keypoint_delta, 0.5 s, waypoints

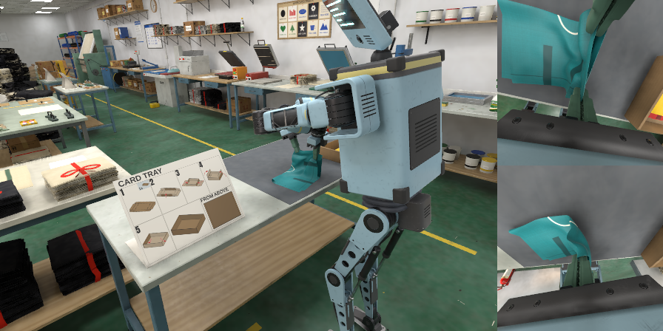R 223 548 1447, 29 89 -34, 69 5 72, 2. L 304 560 1377, 0 98 18, 68 -14 72, 2. Base. Camera 1474, -2 40 92, 100 5 0

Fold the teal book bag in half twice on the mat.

R458516430468513516474515523 L427523415532478545540486553 B500500500
